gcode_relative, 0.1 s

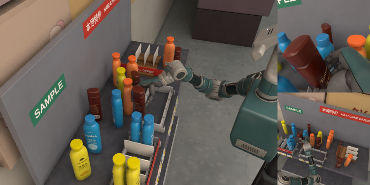R 524 73 173, -5 73 -68, 99 10 3, 48, tips 15 17 124, 21 81 125, 4 80 125, -13 74 121, -27 77 109. Base. Camera 66 802 975, 41 -64 -65, -84 -55 1

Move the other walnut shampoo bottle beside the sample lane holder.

G91 G1 X-0.3 Y8.6 Z-2.2 A3.5 B0.3 C-0.5 S33.9
